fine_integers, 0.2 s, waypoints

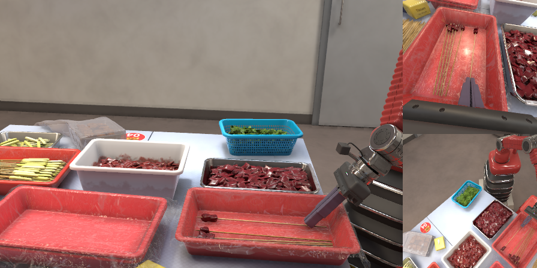R 758 91 23, 43 -44 -79, -72 -70 0, 2. Camera 1655 701 613, -62 -72 -33, -76 65 2
75816,9086,2299,25380,-10725,8664,151

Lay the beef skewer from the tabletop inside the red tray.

75807,9079,2339,25385,-10726,8671,1751
